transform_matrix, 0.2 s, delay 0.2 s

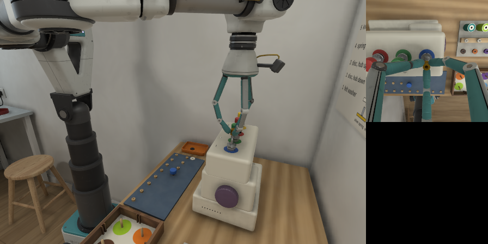R 644 -176 291, 0 0 -100, -66 -75 0, 9, tips 0 -12 199, 10 5 199, -9 5 199. Base. Camera 615 -671 500, -20 91 -36, 98 22 1
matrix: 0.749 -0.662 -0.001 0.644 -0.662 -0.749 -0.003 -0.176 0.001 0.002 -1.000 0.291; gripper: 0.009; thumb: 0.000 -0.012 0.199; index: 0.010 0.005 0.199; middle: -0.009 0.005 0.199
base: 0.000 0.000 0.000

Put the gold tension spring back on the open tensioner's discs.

matrix: 0.749 -0.662 -0.001 0.643 -0.662 -0.749 -0.003 -0.176 0.001 0.003 -1.000 0.284; gripper: 0.000; thumb: 0.000 -0.006 0.197; index: 0.004 0.000 0.197; middle: -0.004 0.001 0.197
